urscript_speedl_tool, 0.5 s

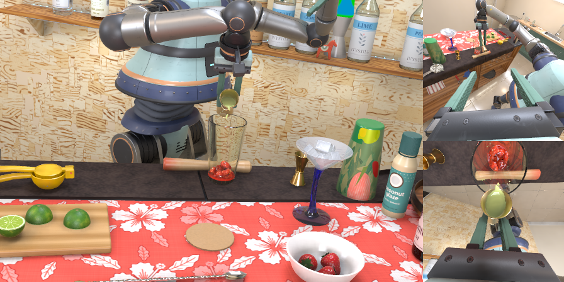R 77 410 1244, 0 93 36, -100 1 -2, 24. L 268 223 1620, -57 45 -69, -82 -32 47, 80. Camera 576, 4 38 92, 100 -10 0

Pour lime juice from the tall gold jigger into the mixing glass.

speedl(in_tool([-0.010, 0.001, -0.017, -0.01, -0.44, 0.01]), a=5) # right
rq_move(254) # right
speedl(in_tool([0.000, 0.000, 0.000, 0.00, 0.00, 0.00]), a=5) # left
rq_move(0) # left
